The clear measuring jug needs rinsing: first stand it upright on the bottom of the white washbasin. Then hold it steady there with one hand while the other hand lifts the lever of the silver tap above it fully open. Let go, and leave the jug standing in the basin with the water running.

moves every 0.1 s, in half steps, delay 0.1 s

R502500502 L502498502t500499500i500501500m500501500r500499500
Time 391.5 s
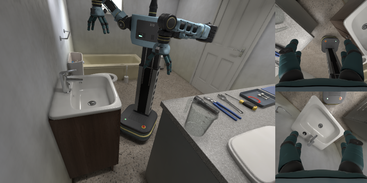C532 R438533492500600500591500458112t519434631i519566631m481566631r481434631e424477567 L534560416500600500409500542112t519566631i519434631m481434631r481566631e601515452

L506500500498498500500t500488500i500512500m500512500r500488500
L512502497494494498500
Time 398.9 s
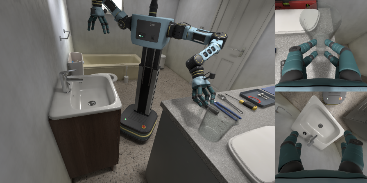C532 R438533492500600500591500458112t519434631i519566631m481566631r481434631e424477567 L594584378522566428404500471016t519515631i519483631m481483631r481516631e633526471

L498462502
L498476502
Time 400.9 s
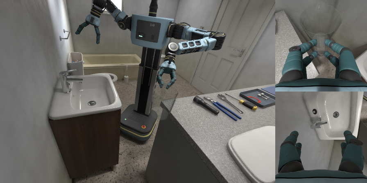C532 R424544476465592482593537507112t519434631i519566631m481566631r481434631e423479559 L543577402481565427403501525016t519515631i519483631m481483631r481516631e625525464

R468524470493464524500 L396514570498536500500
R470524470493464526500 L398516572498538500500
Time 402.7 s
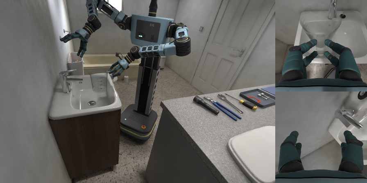C532 R406557457451564441541577549112t519434631i519566631m481566631r481434631e416489557 L464597464429565475468502595016t519515631i519483631m481483631r481515631e572536451

L443518555500524502500
L462512538500516502500
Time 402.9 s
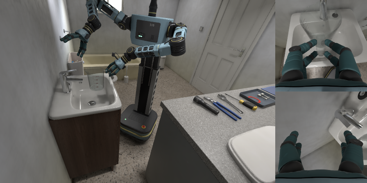C532 R406557457451564441541577549112t519434631i519566631m481566631r481434631e416489557 L457599470427566481477502597016t519515631i519483631m481483631r481515631e565537452

L475506523500512502500
L489502513
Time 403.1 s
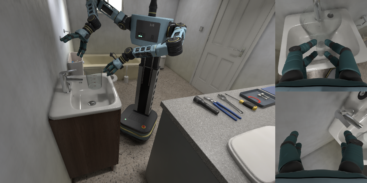C532 R406557457451564441541577549112t519434631i519566631m481566631r481434631e416489557 L453600473426566485482502598016t519515631i519483631m481483631r481515631e561538454

hold
hold
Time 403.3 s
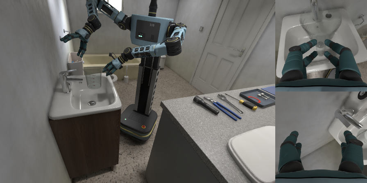C532 R406557457451564441541577549112t519434631i519566631m481566631r481434631e416489557 L452601474426566486484502599016t519515631i519483631m481483631r481515631e560538454

L504498500
L504498500500500502500
hold
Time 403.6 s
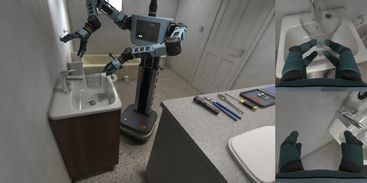C532 R406557457451564441541577549112t519434631i519566631m481566631r481434631e416489557 L452601474426565487484502599016t519515631i519483631m481483631r481515631e560538454

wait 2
R506496502 L504498500
R506496504 L506498500
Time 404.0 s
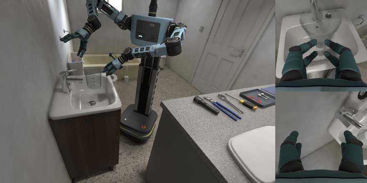C532 R406557457451564441541577549112t519434631i519566631m481566631r481434631e416489557 L452601474425565487484502599016t519515631i519483631m481483631r481515631e560538454

hold
hold
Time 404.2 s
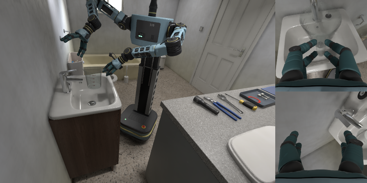C532 R406557457451564441541577549112t519434631i519566631m481566631r481434631e416489557 L452601474425565487484502599016t519515631i519483631m481483631r481515631e560538454

hold
hold
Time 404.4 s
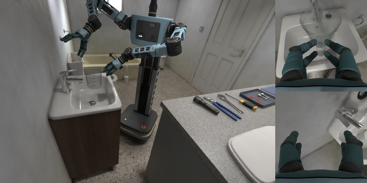C532 R406557457451564441541577549112t519434631i519566631m481566631r481434631e416489557 L453601474425565487484502599016t519515631i519483631m481483631r481515631e560538454

R504506502e500508496 L502506500e498504500
R504518502e500522496 L502518502e498518500
R504536502e500538494 L504536502e498536500
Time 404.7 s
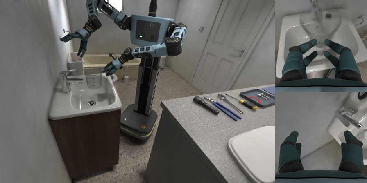C532 R406557457451564441541577549112t519434631i519566631m481566631r481434631e416489557 L452601474425565487484502599016t519515631i519483631m481483631r481515631e560538454

R502550500e500550492 L504550502e500552502
R502558500e500554492 L504558500e500558502
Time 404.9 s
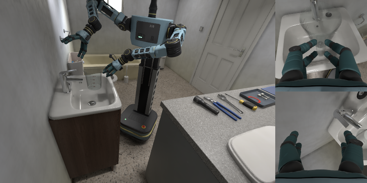C532 R406560457451564441541577549112t519434631i519566631m481566631r481434631e416492557 L452604474425565487484502599016t519515631i519483631m481483631r481515631e560541454

R504556500e500554492 L502556500e500558502
R504552502e500552496 L502552502e500554500
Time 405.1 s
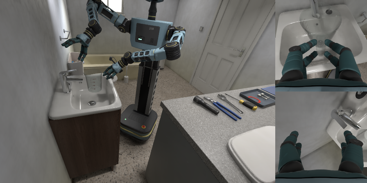C532 R406566457451564441541577549112t519434631i519566631m481566631r481434631e416497556 L453609474425565487484502599016t519515631i519483631m481483631r481515631e560546454

R504546502e500552498 L502546502e500550500
R504548504e500552496 L504548502e500552500
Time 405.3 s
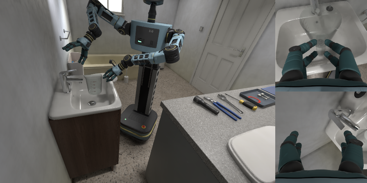C532 R406571457451564441541577549112t519434631i519566631m481566631r481434631e416502556 L452614474425565487484502599016t519515631i519483631m481483631r481515631e560551454

R502546502e500550496 L504546502e500550500
R502546502e502548496 L502546502e500550500
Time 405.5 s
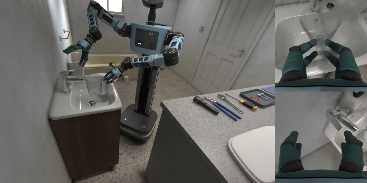C532 R406575457451564441541577549112t519434631i519566631m481566631r481434631e416506556 L453619474425565487484502599016t519515631i519483631m481483631r481515631e560555454

R502546502e502550496 L502546502e500550500
R504546502e502550496 L502544502e500550500
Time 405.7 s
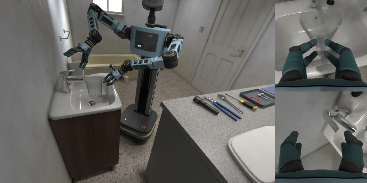C532 R406580457451564441541577549112t519434631i519566631m481566631r481434631e416511556 L453623474425565487484502599016t519515631i519483631m481483631r481515631e560560454

R504538502e502548500 L504536502e500542498
R504522502e502534500 L504522500e500530498
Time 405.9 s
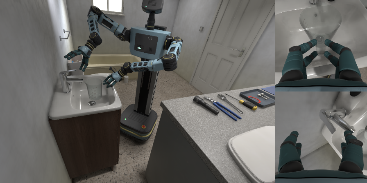C532 R406584457451564441541577549112t519434631i519566631m481566631r481434631e416515556 L452628474425565487484502599016t519515631i519483631m481483631r481515631e560564454

Re502518500
hold
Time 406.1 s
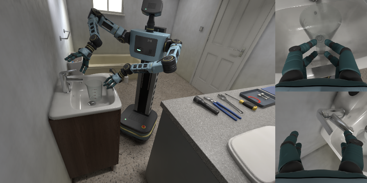C532 R406587457451564441541577549112t519434631i519566631m481566631r481434631e416519557 L453630474425565487484502599016t519515631i519483631m481483631r481515631e560567454

L502500502
hold
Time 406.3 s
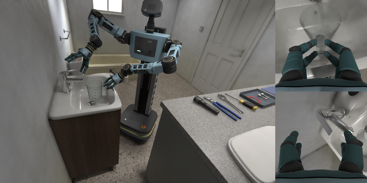C532 R406587457451564441541577549112t519434631i519566631m481566631r481434631e416519557 L453630474425565487484502599016t519515631i519483631m481483631r481515631e560568454

R502500500
hold
R502500500 L500502500
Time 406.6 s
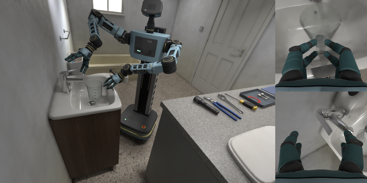C532 R406587457451564441541577549112t519434631i519566631m481566631r481434631e416519557 L452631474425565487484502599016t519515631i519483631m481483631r481515631e560568454

R500502496 L494506496
R493504490 L481514491
